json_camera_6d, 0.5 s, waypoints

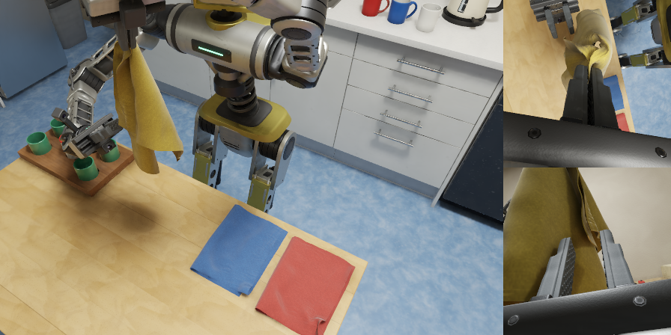R -293 -86 824, 69 -13 -72, -51 62 -60, 26. L -206 -211 641, -23 38 89, 85 -38 38, 2. Base. Camera 1691, 1 -69 -72
{"right": {"position": [-0.293, -0.086, 0.824], "rotation": [-0.520, -0.777, -0.354, -0.509, 0.615, -0.602], "gripper": 0.026}, "left": {"position": [-0.206, -0.211, 0.641], "rotation": [-0.482, -0.844, 0.236, 0.846, -0.377, 0.378], "gripper": 0.002}, "base": [0.000, 0.000, 0.000]}

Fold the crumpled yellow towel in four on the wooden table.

{"right": {"position": [-0.271, -0.089, 0.800], "rotation": [-0.520, -0.774, -0.361, -0.510, 0.620, -0.596], "gripper": 0.026}, "left": {"position": [-0.206, -0.211, 0.641], "rotation": [-0.483, -0.843, 0.236, 0.845, -0.378, 0.379], "gripper": 0.000}, "base": [0.000, 0.000, 0.000]}
